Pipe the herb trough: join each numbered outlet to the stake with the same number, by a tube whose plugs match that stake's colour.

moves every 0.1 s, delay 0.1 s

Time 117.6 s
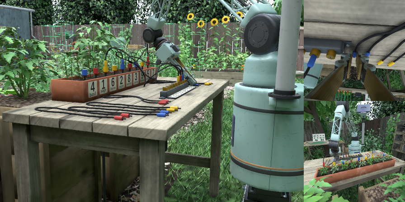C510 R552540671562575476541496591011e536376635

R496480501512488508500
R497481501512488509500
R498482501512488509500
R499483500511488509500
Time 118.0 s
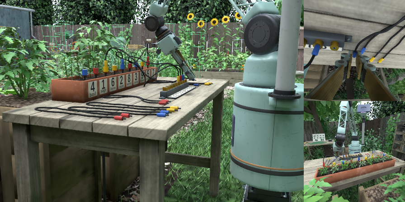C510 R551532671555584501524483596011e542359618

R499484499510487510500
R499485499510487511500
R499486499509488512500
R499486499507487512500
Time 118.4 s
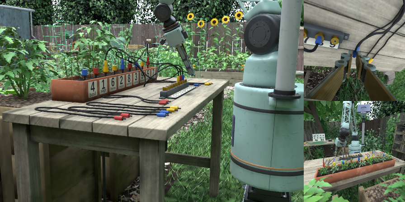C510 R550525671539589524509470595011e553345603

R500487498505487513500
R500487497504487514500
R499488496502488514500
R499489495501488514500
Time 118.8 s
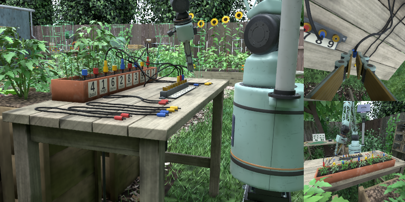C510 R550519670515592536497464593011e568336592

R499490495499488515500
R498491493498488516500
R497494492496489516500
R496497491495489515500
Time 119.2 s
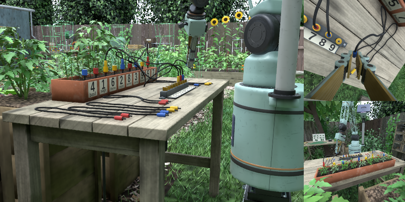C510 R549515667488593535488463592011e582332587

R497499492494489515500
R498502492493488514500
R499504494492487513500
R499506496491487512500
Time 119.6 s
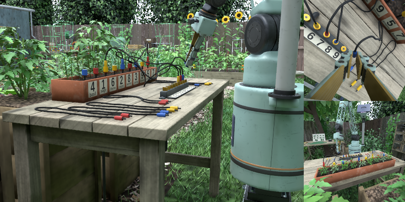C510 R547514663464590523479468592011e591333593

R500508500490487511500
R501509502489487510500
R501510503488487508500
R500511503488487507500
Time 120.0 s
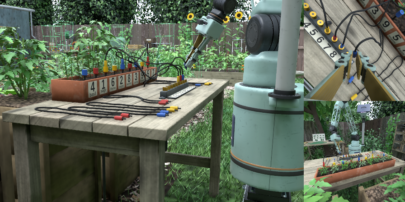C510 R547517662449586504467476591011e596338606

R499512503488487507500
R498512502488487506500
R497512502487487505500
R497512502488488504500
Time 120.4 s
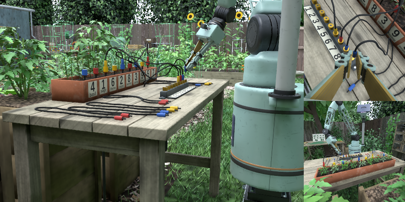C510 R547522662444579474448491585011e598353631

R498511502490490504500
R499508502492493503500
R499505502496496502500
hold
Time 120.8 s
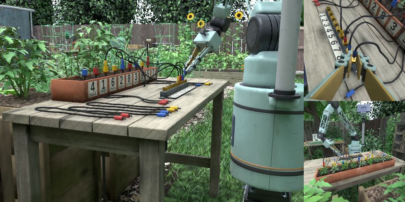C510 R546526663446571455437501578011e596363643

hold
hold
R500503500
R499506500
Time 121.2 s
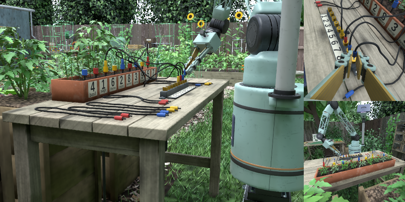C510 R546526663445571455437500578011e596363643

R499508500
R500507500
R500506500
R500505500
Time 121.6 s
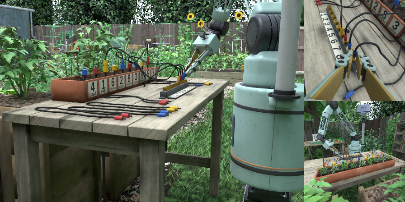C510 R546529663445571455437500578011e596366646

R500504500501500499500
hold
hold
R500507500
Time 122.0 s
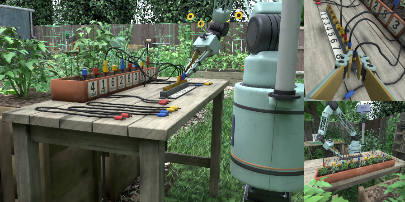C510 R546530663445571455437500578011e596366646

R499511500
R499514499501500498500
R499517499
R498517499503500497500
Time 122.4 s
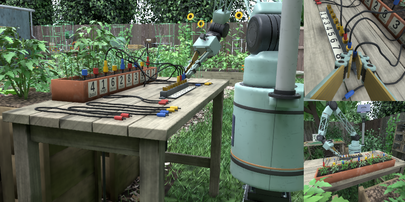C510 R546531663444570455437500578011e596367647

R498515499
hold
hold
R499506499501500498500
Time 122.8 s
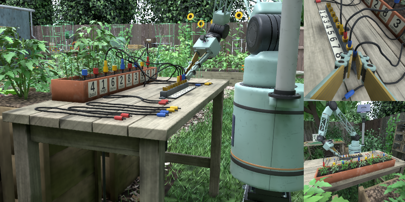C510 R546532663444570455437499578011e596368648

R500502500
R500501500501500499500
R500500500
hold
R500499500
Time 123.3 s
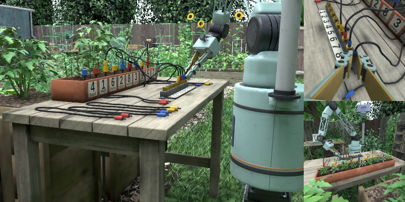C510 R546532663445571456437500578011e596367647

hold
hold
R500500500500500500516
hold
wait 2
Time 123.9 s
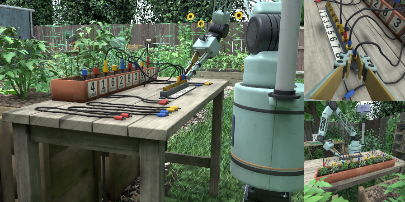C510 R546532663445571456437500578021e596367647

hold
hold
R502497502
R506493505
R512486509
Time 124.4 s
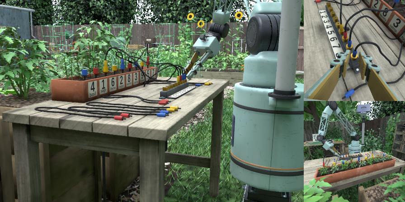C510 R547531664445571456437500578027e597366647

R517478514
R518474514501502500500
R515475510504505499500
R510478506508509499531
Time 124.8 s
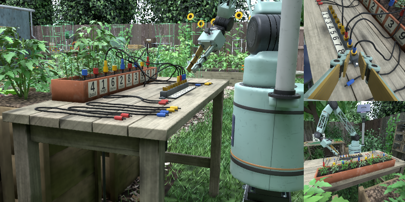C510 R553522669444572458439498579027e601362643

R507480503511512498500
R504484501512513498500
R502487500513514497500
R501492500513514496500
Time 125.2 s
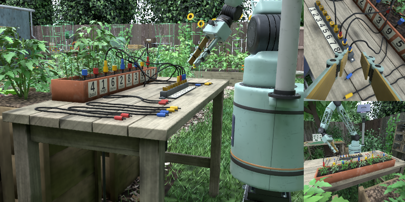C510 R556514670440578481454486588047e605350626

R500495499513514495500
R499499501512514494500
R499501501511513493500
R501504503510513491500
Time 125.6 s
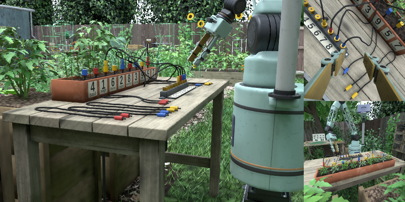C510 R556513671446583512473470592058e602338606

R502506504508514489500
R502508505507514487500
R503509506505513485500
R504510506503511485500
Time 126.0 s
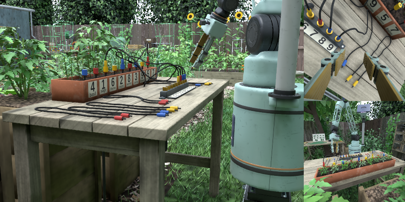C510 R557516673466589530486464592058e594334597

R504511507502510484500
R504512507501509484500
R504512506499509483500
R505512507498509482500
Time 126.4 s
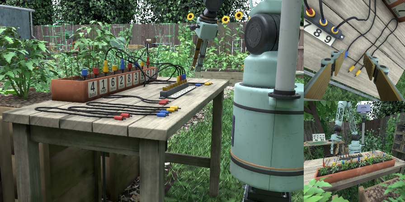C510 R559521675488594533491466593058e586335597

R503513507497509482500
R503513507496509483500
R502512506494510484500
R501511505493511485500
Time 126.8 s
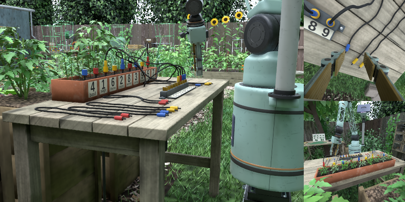C510 R562526677516595527496473596058e573340604

R499510505492510486500
R499509505491510487500
R499509504490510487500
R498509503490509487500
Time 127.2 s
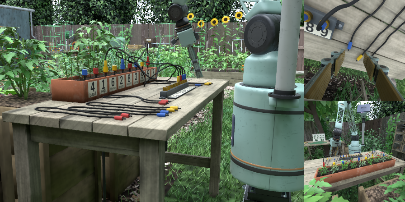C510 R562530679538592510507486599058e560350615

R496508501490509486500
R495507498491508485500
R495506496492505485500
R496504496494503485500
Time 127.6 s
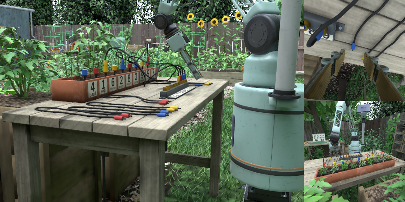C510 R560533678556582491518498598058e548363628

R496502499496502486500
R497502502498500489500
hold
hold
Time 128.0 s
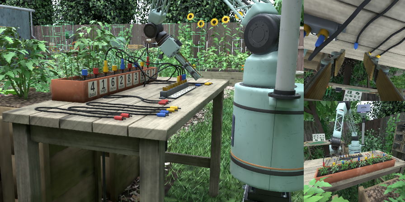C510 R558534677569571485520500598058e536375635

hold
hold
hold
R501508500500500500469
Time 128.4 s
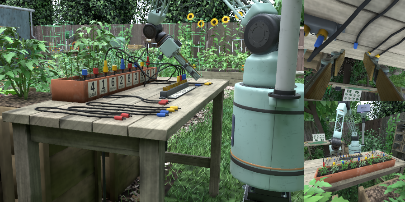C510 R558534677569571486520500598058e536375635

R502515499
R502518500
R501515500
R500511500
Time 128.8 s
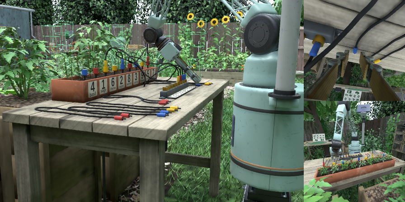C510 R559540677569570485520500598027e535379638

R500507500
R500503500
hold
R500501500500499500490
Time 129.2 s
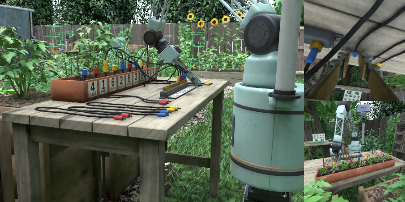C510 R559542677569570486520500598027e534381639

R500501500500499500490
R500501500500500500490
R501500500500500501483
hold
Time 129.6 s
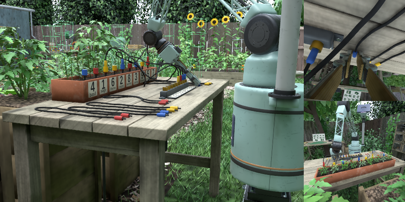C510 R559542677570570486520500598015e533381639

hold
hold
hold
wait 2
R500495500503498503500
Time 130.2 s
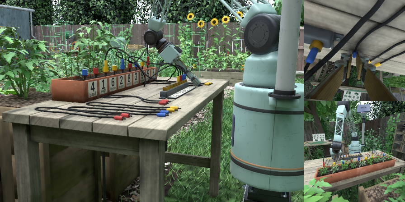C510 R559542677569571486519500598011e534381639

R500488499507496506500
R500481498510494510500
R500478499511493512500
R501475500511492513500
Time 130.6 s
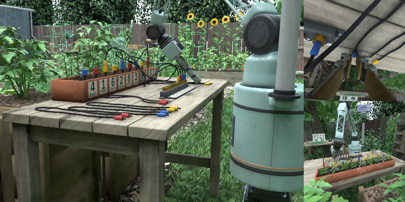C510 R559537677562578499513491599011e541366627

R500474500511492513500
R499472499511492513500
R497472498511492513500
R495471498511492513500
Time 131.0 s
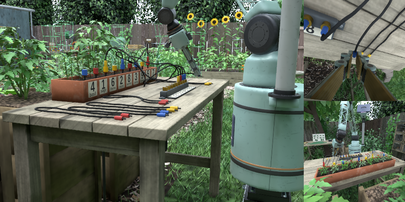C510 R559525676545587520504475597011e555347608

R492472499510492514500
R489472499509491514500
R486472500508491515500
R481473501507491515500
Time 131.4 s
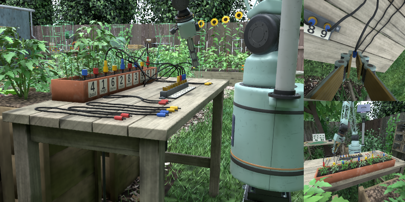C510 R556514676526589537498463593011e566337594

R477475502505491516500
R470479502504491517500
R466480503502491518500
R461484504500490518500
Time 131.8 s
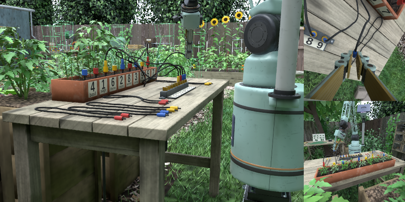C510 R546503676500589546496454589011e578330580

R459485506499490518500
R455488508497490518500
R454489508496489518500
R454490510494488517500
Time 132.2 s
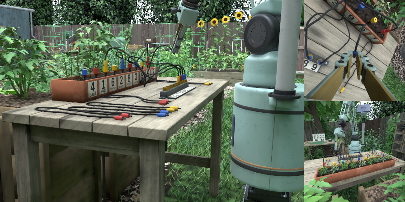C510 R525497678469585542495455589011e582330581

R454491512493487516500
R456494513492487514500
R457496514491486513500
R459498514491486511500
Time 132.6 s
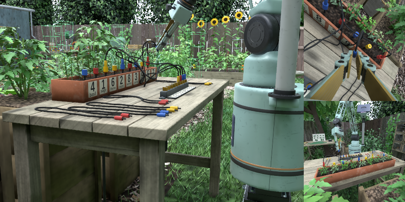C510 R508494681449582527488462592011e580333590

R461502514490486510500
R465505513489485508500
R470508513488485507500
R475512512488486505500
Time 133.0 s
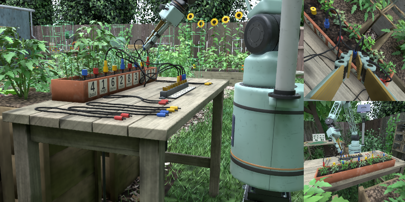C510 R490495686437577498469477592011e572346614

R480516511488487504500
R486519509489488502500
R491520507490489501500
R495519505491491501500
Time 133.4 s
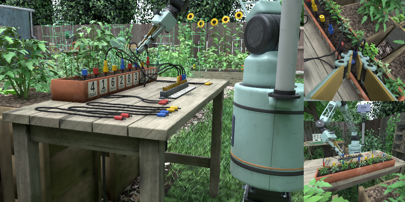C510 R483500689438574474453491588011e567357630

R498516504493494500500
R499509503496497500500
hold
hold
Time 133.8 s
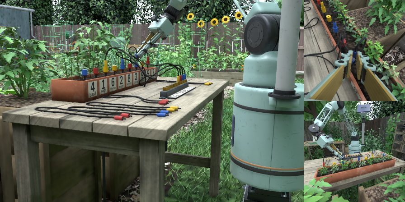C510 R482506690442571460444501583011e563368641

hold
hold
R502502499
R504503498
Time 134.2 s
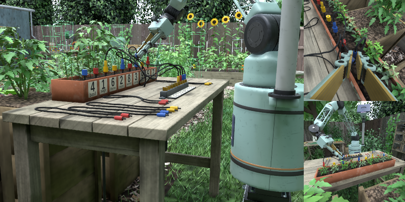C510 R482506690441571460444500583011e563368641

R503505499
R501507500
R497506501
R495502502
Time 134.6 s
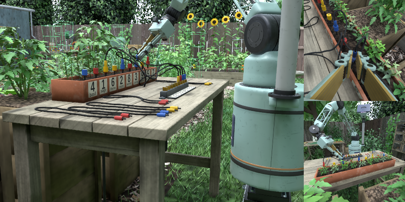C510 R483509690441571460444500583011e563369642

R496500501
hold
hold
hold
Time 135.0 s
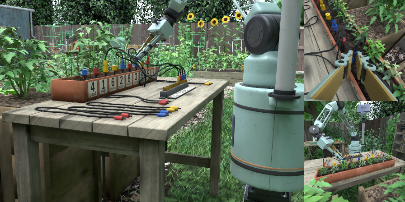C510 R482509690442571460444500583011e562370642

R500502501
R500503501
R500504500
R500504500
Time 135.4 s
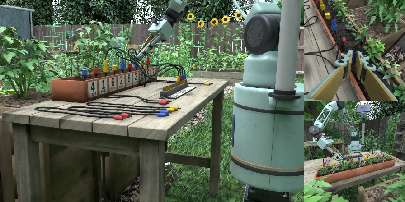C510 R482510691441571460444500583011e562370643

R500504500
R499504500
R499504500501500499500
hold
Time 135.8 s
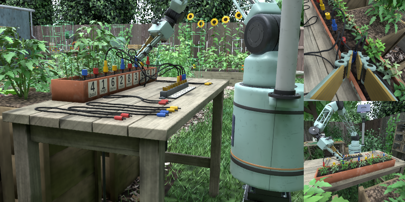C510 R482510691441570460444500583011e562370643

hold
R499507500
R499511500
R499515500501500498500
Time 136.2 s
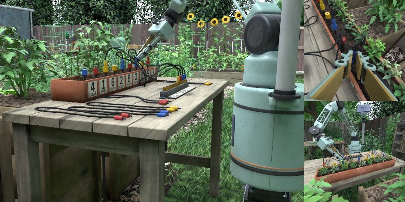C510 R482511690441570460444500583011e562371644

R498517499
R498517499502500497500
hold
hold
